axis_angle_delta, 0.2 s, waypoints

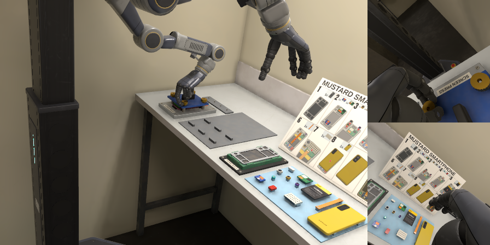R 354 -415 382, 0 0 -100, 100 0 0, 96, tips 15 -12 123, 21 106 124, 4 106 125, -13 107 122, -28 104 102. L 461 173 57, -1 0 -100, 100 6 -1, 10, tips 25 -36 123, 23 -59 125, 6 -62 124, -10 -43 56, -22 -42 51. Base. Camera -397 -1120 679, 51 75 -42, 85 -51 10

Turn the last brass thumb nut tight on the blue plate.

right position: 0.1 0.0 0.0; rotation: 0.96 -0.16 0.22 0.1; thumb: 0.0 0.0 0.0
left position: 0.1 -0.3 0.1; rotation: -0.11 -0.34 -0.93 0.9; gripper: 0.0; thumb: -1.4 -2.7 -1.2; index: -0.1 1.4 -0.6; middle: -0.1 1.4 -0.6; ring: 0.0 0.0 0.0; little: 0.1 0.1 0.1
base: 0.0 0.0 0.0
